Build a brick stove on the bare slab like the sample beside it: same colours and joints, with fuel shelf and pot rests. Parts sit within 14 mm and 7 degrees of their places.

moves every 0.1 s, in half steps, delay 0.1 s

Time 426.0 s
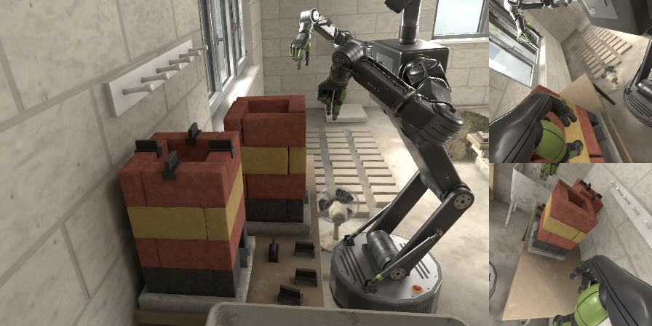C526 R558584674501600500444501417044t515506625i515587625m506544574r490540566l479539559e621573734 L565596530490599500501500400029t515476625i523431625m506431625r490460566l478461559e620585471

L543586466498494493500
L534592472498494493500
L526596478500494494500
L521598484500494494500
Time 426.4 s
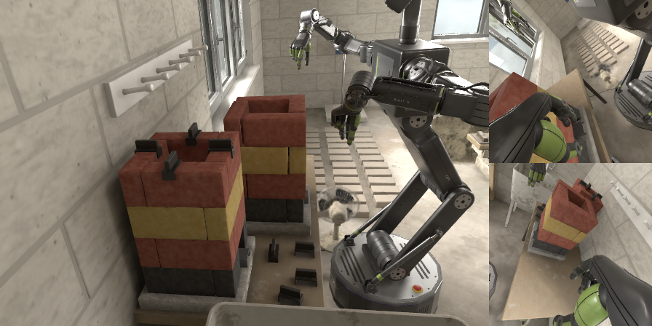C526 R559584674501600501444501417044t515506625i515587625m506544574r490540566l479539559e621573734 L575615523495600499505499400029t515476625i523431625m506431625r490460566l478461559e641572467

L514598488500496494500
L508596494501496496500
L506586497
L504564498
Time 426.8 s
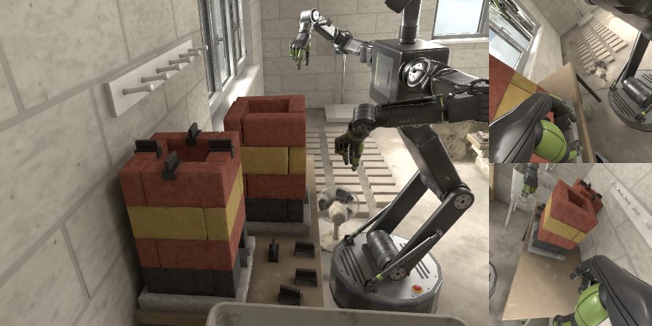C526 R558584674501600501444501417044t515506625i515587625m506544574r490540566l479539559e621573734 L577635521499600500508500400029t515476625i523431625m506431625r490460566l478461559e643571468

L503540500
L501516501
hold
hold
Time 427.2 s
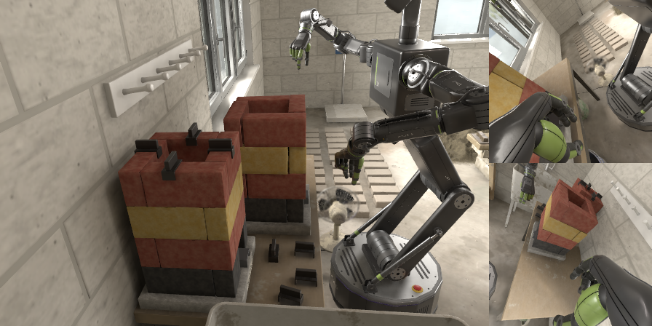C526 R558584674501600501444501417044t515506625i515587625m506544574r490540566l479539559e621573734 L578647520500600500509500400029t515476625i523431625m506431625r490460566l478461559e641575467

hold
L501498499
hold
R501500499
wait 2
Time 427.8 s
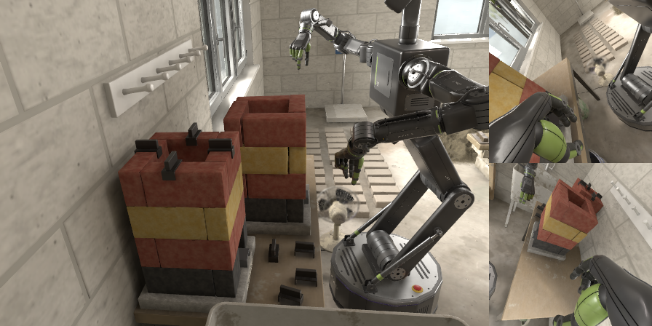C526 R558584674501600501444501417044t515506625i515587625m506544574r490540566l479539559e621573734 L578647520499600500509500400029t515476625i523431625m506431625r490460566l478461559e641575467

hold
B501504496
B503514489
B505525481
R500496489 B508536473
